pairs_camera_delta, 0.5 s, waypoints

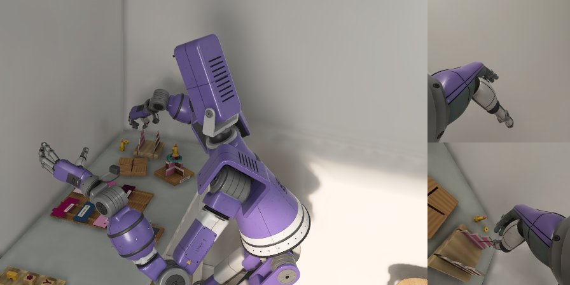R -320 -72 2301, 1 53 85, -98 -15 11, 18, tips 16 32 124, 23 65 125, 7 64 125, -10 40 66. L -426 19 1507, -31 -61 73, 89 9 45, 96, tips 15 12 123, 21 -106 124, 4 -106 125, -13 -107 122. Base. Camera 1166, 8 -88 -47

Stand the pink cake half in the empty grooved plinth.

R: position x=-3 y=+52 z=+26 rotation rx=+0.0 ry=+0.0 rz=+0.1 grip=+3 thumb thumb_x=+0 thumb_y=-3 thumb_z=+1 index index_x=+0 index_y=+0 index_z=+0 middle middle_x=+0 middle_y=+1 middle_z=+0 ring ring_x=+0 ring_y=+0 ring_z=+1 | L: position x=+0 y=+0 z=+0 | base forward=+0 left=+0 turn_left=+0.0
